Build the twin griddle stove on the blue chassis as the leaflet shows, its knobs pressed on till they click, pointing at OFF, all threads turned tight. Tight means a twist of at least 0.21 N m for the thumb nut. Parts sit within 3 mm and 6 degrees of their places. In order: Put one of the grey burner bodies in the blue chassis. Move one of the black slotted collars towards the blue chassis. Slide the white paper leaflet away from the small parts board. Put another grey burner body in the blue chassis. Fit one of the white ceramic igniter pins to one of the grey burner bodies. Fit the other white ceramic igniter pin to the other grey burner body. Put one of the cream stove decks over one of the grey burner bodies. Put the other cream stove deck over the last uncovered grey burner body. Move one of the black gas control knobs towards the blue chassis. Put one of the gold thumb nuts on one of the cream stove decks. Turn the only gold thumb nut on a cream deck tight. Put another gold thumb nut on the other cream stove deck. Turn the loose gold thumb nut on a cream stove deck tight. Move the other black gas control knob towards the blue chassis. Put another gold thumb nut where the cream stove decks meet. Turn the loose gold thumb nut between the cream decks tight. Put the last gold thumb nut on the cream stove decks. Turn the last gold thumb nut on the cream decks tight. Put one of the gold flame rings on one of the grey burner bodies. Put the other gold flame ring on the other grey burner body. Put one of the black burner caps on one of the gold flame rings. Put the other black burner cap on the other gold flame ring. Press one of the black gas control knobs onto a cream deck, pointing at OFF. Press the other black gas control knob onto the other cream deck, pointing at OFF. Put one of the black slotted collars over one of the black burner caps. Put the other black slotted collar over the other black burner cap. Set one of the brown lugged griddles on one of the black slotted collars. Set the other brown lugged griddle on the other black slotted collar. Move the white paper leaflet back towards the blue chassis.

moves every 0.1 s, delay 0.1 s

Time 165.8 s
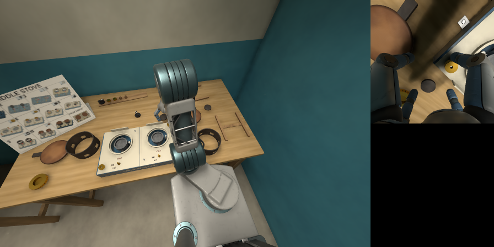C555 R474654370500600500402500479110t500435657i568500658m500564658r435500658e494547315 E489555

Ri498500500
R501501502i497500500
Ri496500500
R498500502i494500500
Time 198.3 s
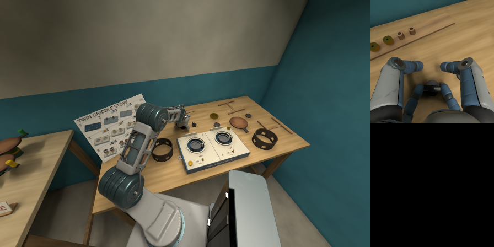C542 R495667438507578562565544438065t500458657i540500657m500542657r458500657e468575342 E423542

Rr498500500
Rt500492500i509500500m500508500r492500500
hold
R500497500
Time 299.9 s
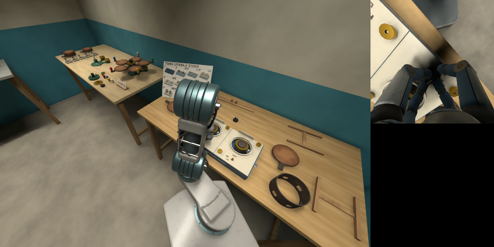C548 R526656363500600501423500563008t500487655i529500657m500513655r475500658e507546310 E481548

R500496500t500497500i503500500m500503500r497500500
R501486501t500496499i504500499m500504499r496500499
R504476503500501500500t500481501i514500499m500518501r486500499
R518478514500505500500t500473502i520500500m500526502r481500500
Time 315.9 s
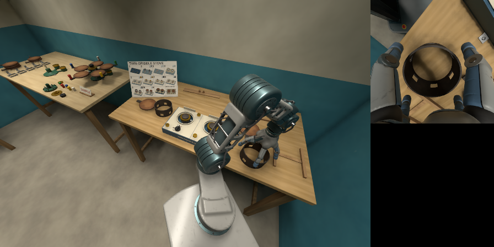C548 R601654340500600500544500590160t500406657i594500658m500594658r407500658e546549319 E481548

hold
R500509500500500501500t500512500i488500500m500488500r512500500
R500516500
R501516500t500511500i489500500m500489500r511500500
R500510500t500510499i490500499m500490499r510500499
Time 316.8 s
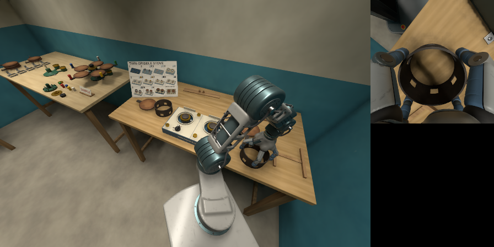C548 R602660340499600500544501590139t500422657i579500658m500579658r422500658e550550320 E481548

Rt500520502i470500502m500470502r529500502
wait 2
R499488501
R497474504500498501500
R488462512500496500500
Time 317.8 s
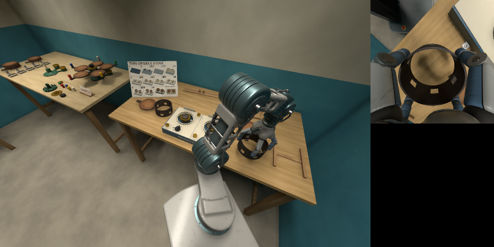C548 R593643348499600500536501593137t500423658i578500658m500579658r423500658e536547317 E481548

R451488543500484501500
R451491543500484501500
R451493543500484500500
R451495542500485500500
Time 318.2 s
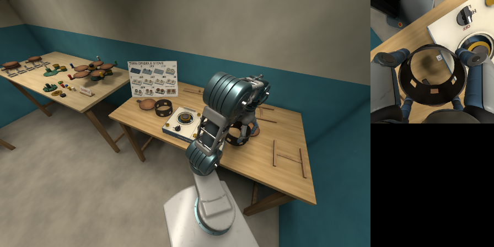C548 R573637366499600499515501599137t500423658i578500658m500579658r423500658e526546318 E481548

R452498542501487500500
R457505538501491501500e489507517
R464511532500494501500
R477517520500496500500
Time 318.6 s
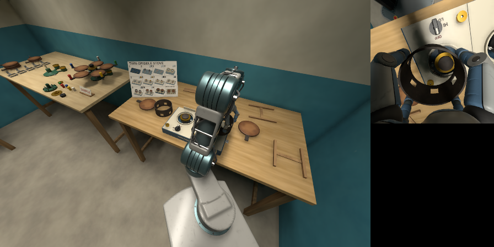C548 R553637383499600499497501600137t500423658i578500658m500579658r423500658e521548323 E481548

R489519510501498500500
R497513502
R500504500
hold
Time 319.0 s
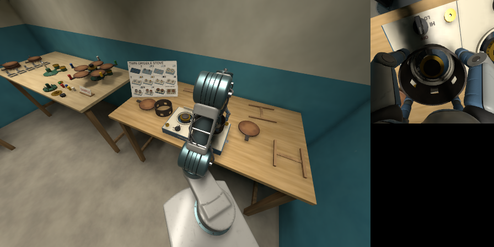C548 R546643388499600499493501600137t500423658i578500658m500579658r423500658e520550328 E481548

hold
Ri472501501m501471501r527501501
Ri472501501m501471501r527501501
R500500499i472501501m501471501r527501501
R500501498501499500500i472501502m501472502r527501502
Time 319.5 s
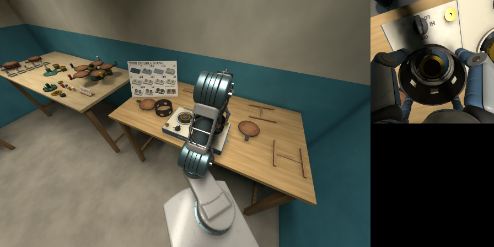C548 R546643388499600499493501600137t500423658i578500658m500578658r423500658e520550328 E481548

R500503499i472501502m501472502r527501502
R500504500i472501502m501472502r527501502
R500505500i472501501m501471501r527501501
R500505500i472501501m501471501r527501501
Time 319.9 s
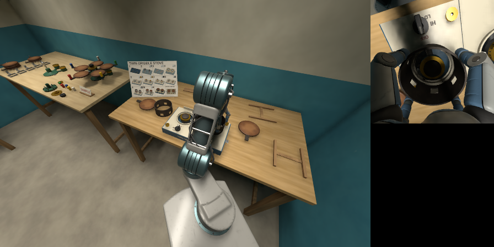C548 R546645388499600500492500600137t500423658i578500658m500578658r423500658e520550328 E481548

R500505499i472501501m501471501r527501501
R500505500i472502501m501472501r527502501
R500503500i472502501m501472501r526502501
Ri472502502m501472502r526502502
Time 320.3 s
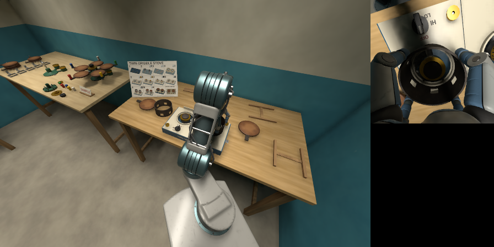C548 R546647388499600500492500600137t500423658i578500658m500578658r423500658e520550329 E481548

Ri472502502m501472502r526502502
Ri472502501m501472501r526502501
Ri472502501m501471501r526502501
Rt500509501i486501502m501486502r513501502
Rt500501500i500500501m500500501r500500501
R500500499t500498500i502500500m500502500r498500500
Rt500496500i504500500m500504500r496500500
R500492500t500488500i510500500m500510500r490500500
R500479500t500486500i513500499m500514499r486500499
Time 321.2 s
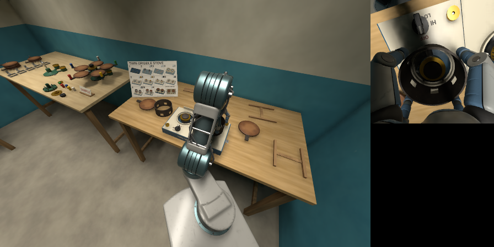C548 R546647388499600500492500600145t500419657i582500658m500583658r419500658e520550329 E481548

R492472505500501500500m500510499r490500499
R478474514500502500500i504500500m500504500
R461483524501503501500i501500500
R449493531502504501500
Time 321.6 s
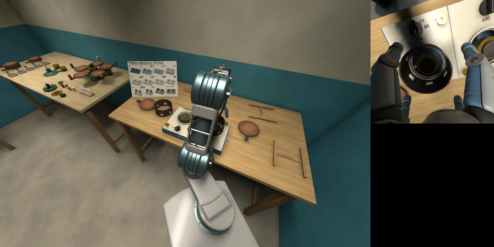C548 R538636393499600500495500600160t500406657i593500657m500594658r407500657e516549328 E481548

R443500535503505501500
R441505537503506502500
R441507537504508503500
R442507536505509503500
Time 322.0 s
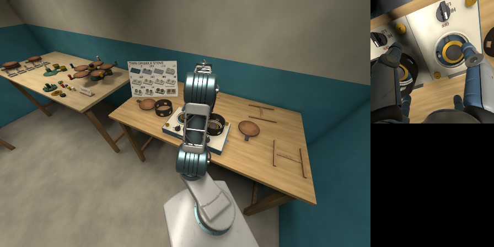C548 R517636406498600503503497600160t500406657i593500657m500594658r407500657e511552333 E481548

R441507536506510503500
R441508537506510503500
R441508537505510503500
R442508537505509504500
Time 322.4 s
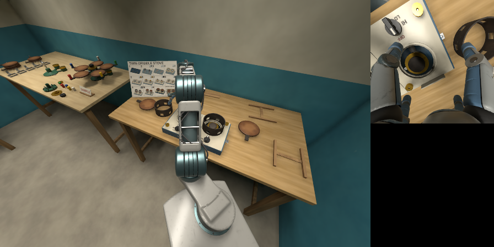C548 R488640423495599511519490598160t500406657i593500657m500594658r407500657e500561346 E481548

R443510537505508504500
R443513537504507503500
R447519534503505502500
R455525530503504502500
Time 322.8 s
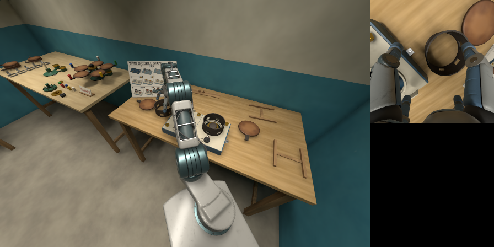C548 R467644436493598516529487595160t500406657i593500657m500594658r407500657e493572355 E481548

R469528522503503502500
R484529513
R495522506
R500510502
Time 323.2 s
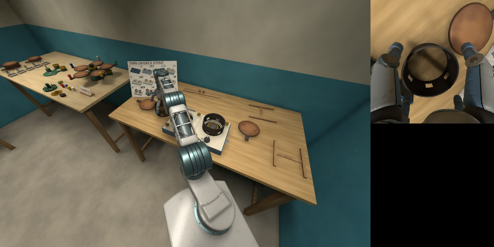C548 R456655443492598518532485594160t500406657i593500657m500594658r407500657e487589364 E481548

R501502501
hold
hold
hold
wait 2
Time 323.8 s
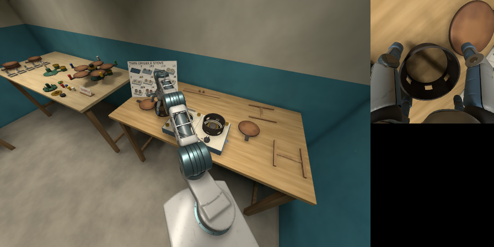C548 R456657444492598519532485594160t500406657i593500657m500594658r407500657e487590364 E481548

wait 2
R500506500t500512500i488500500m500488500r512500500
R500511500
R500512500t500511500i489500500m500490499r511500500
R500508500500501500500t500511500i489500500m500491499r511500500
Rt500505500i496500500m500491500r504500500
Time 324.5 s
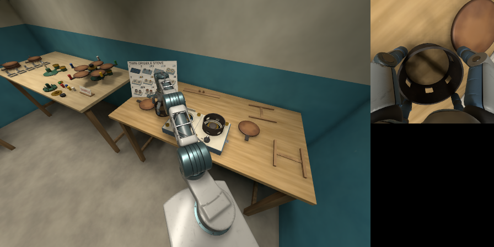C548 R456661444492598519532485594144t500419658i581500658m500582658r419500658e486591364 E481548

R501501500t500499500i501500500m500500499r499500500
Rt500506501i490500502m500491502r510500502
Rt500514502i478500503m500481503r521500503
Rt500520502i469500502m500471503r530500502
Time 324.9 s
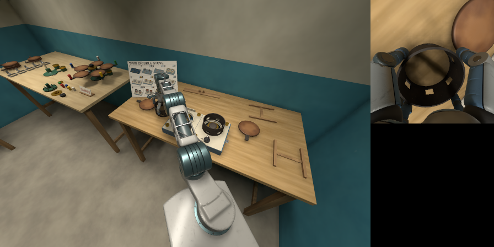C548 R456661444492598519533485593139t500421657i579500658m500579657r422500658e486591364 E481548

Rm500472502r529500501
Ri471500501
R500494500
R501482499500499500500
R506466496500497500500
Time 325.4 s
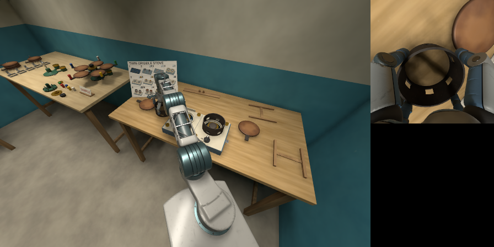C548 R456660443492598518533485593137t500422658i578500658m500578658r422500658e487590364 E481548

R514454490500494500500
R526453482500490500500
R537460473500486500500e521450472
R545471466499483500500
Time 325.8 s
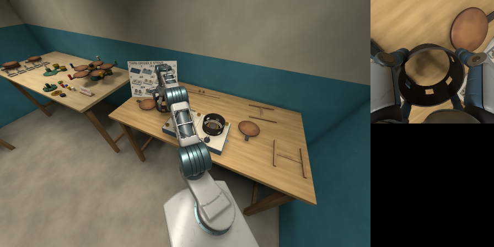C548 R461644440491598518524485596137t500422658i578500658m500578658r422500658e491578360 E481548

R549482462499481500500
R552491461499481500500
R552497460499482500500
R548503463499486500500
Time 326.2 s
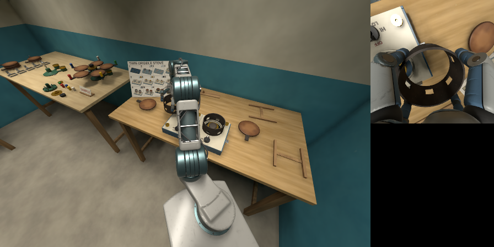C548 R484636423485598515496485599137t500422658i578500658m500578658r422500658e504558342 E481548

R542510468499490500500
R531516476499494500500
R518520486499497500500
R507517494
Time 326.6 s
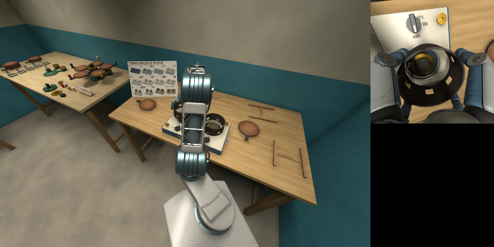C548 R498639412483598513483484597137t500422658i578500658m500578658r422500658e509554336 E481548

R502509499500499499500
hold
R500499499500500500500i472499502r528499501
Ri472499502r528499501
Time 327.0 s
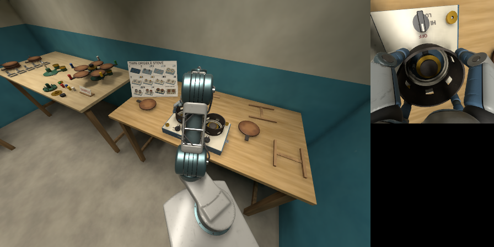C548 R500644411484598512482485597137t500422658i578500658m500578658r422500658e509554336 E481548

Ri472499502r528499501
Ri472499502r528499501
R499500500i472499501r528499501
R499501500499499499500i472498501r528499501
R499503500i472498502r528498501
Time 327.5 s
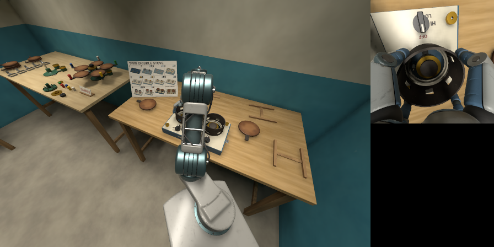C548 R500644410483598512482485597137t500422658i578500658m500578658r422500658e509554336 E481548

R500504500t500519502i472498502r528498501
R500505500i472498502r528498501
R500505500i472498502r528498501
R500505500i472498502r528498501
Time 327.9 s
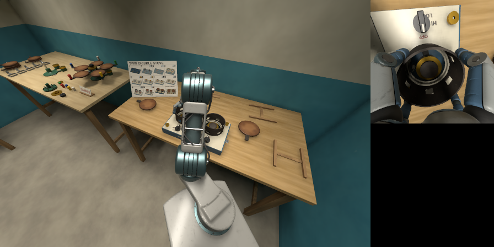C548 R500646410484598511481486597137t500422658i578500658m500578658r422500658e509554337 E481548

R500504500i472498502r528498501
R501502500i472498502r528498501
Ri472498502r528498501
R500501500i472498502r528498501
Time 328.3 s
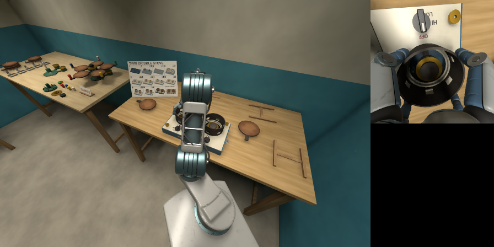C548 R500648411484598512481485597137t500422658i578500658m500578658r422500658e509555338 E481548

Ri472498502r527498501
Ri472498502r527498501
Rt500510502i486499502m500486502r514499502
Rt500499500i501500500m500499500r501500500
R500500500t500498500i502500500m500502500r498500500
Rt500496500i504500500m500504500r496500500
R500492500t500490500i510500500m500510500r489500500
R500479500t500486500i513500500m500513500r486500500
R504469499t500490500i510500500m500510500r490500500
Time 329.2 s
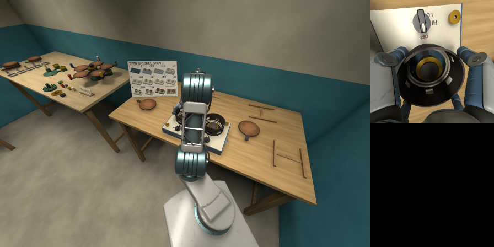C548 R500645410484598511481486597154t500413658i587500658m500586658r414500658e509554336 E481548

R511465498t500496500i504500500
R527470497
R546482495499501499500
R561494492
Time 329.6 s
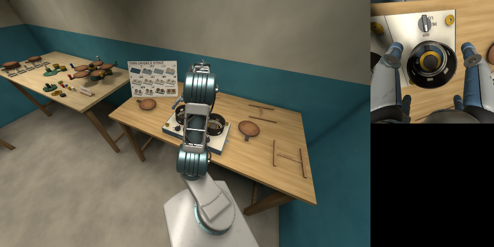C548 R508633409485598512481486597160t500406658i593500658m500594658r407500658e514551333 E481548

R567501491498502499500e524501502
R567504491498502498500
R566505492497502498500
R567505492497502497500
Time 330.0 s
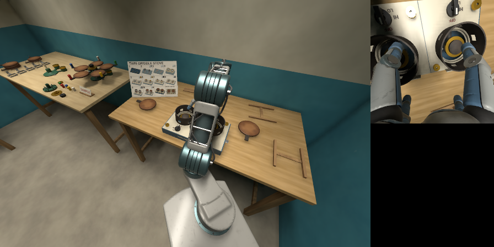C548 R535633406487599510483488598160t500406658i593500658m500594658r407500658e525552334 E481548

R568506492497503497500
R566506491497503496500
R566506491497503496500
R566506492497503496500
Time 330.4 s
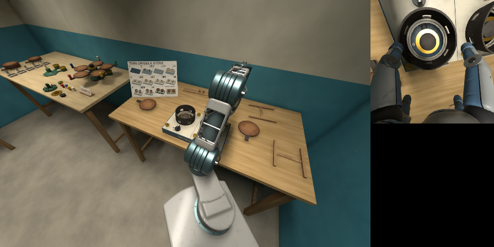C548 R560635403490599506486493599160t500406658i593500658m500594658r407500658e535554337 E481548

R566506492498503496500
R565509492498503496500
R565514491498503497500
R560525492498502497500
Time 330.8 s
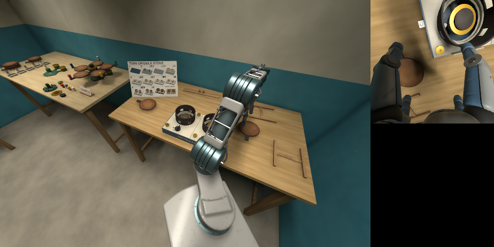C548 R591639399496600502490497599160t500406658i593500658m500594658r407500658e553560342 E481548

R554537493499502497500
R540545496499501497500
R526548497499501498500
R513545499e512521510
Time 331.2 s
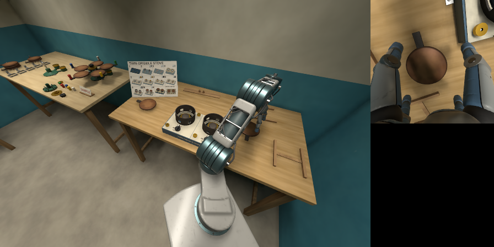C548 R612654396498600500492500600160t500406658i593500658m500594658r407500658e566569347 E481548

R504536500
R500523501
R499510500
R499503500500500499500
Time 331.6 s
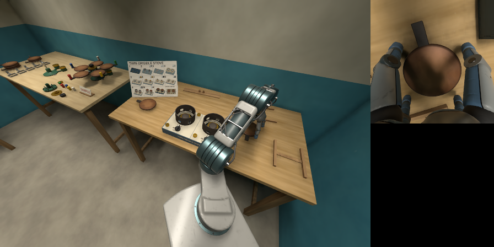C548 R614667396499600500493500600160t500406658i593500658m500594658r407500658e568574349 E481548

hold
hold
R501503500t500506500i494500500m500494500r506500500
R501507500t500513500i488500500m500488500r512500500
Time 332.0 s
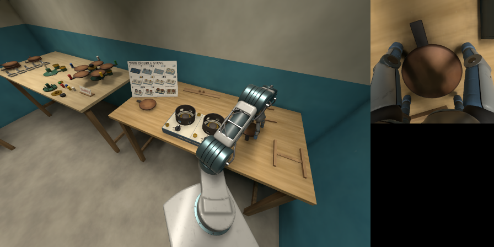C548 R614668396500600500493500600160t500406658i593500658m500594658r407500658e568574349 E481548

R500508501
R500506501t500510499i490500499m500490499r509500499
R500503500t500501500i499500500m500498500r501500500
R500502500t500510502i484500503m500484503r516500503
